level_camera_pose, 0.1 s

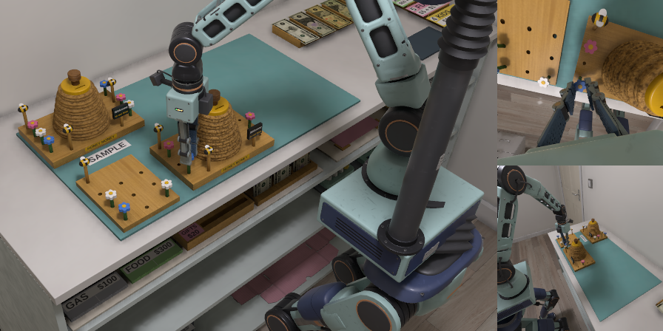R -88 925 1066, 0 100 0, 30 0 95, 22. Base. Camera 1021, 3 67 74, 100 -5 0
R478731517500600500530500595022 B500500500

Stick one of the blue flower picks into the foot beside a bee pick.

R478732517500600500530500595012
